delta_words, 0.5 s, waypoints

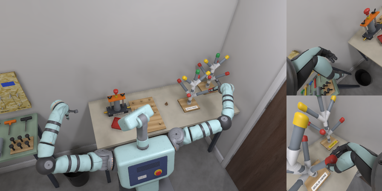R 577 1166 1200, -61 71 35, 72 31 63, 22, tips 14 23 104, 22 58 105, 4 57 105. L -432 1054 835, 0 100 0, 31 0 -95, 40, tips 12 -13 105, 20 -66 106, 5 -65 105. Base. Camera 1417, 2 72 69, 100 -3 0

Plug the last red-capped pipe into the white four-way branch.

R left 8 down 9 away 5 tipaway 0 close 17t504535484i497482494m500482492 L right 0 open 1t500500500i500499500m500500500 B500500500
